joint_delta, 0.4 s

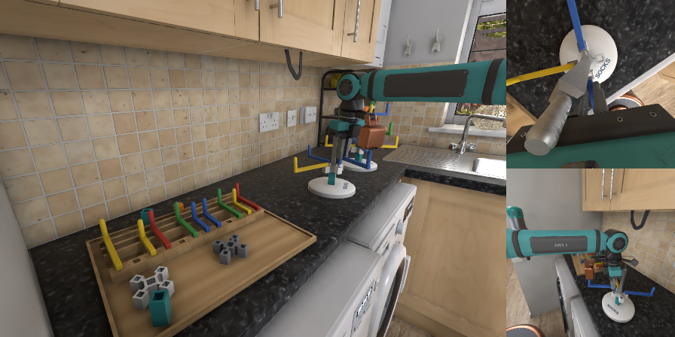R joints -6 2 88 -1 84 -166, 700 65 143, 10 -1 -99, -13 -99 0, 11. Base. Camera 132 698 363, 85 -43 -31, -46 -89 -2

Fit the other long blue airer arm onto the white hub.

R500501503501497500489 B500500500
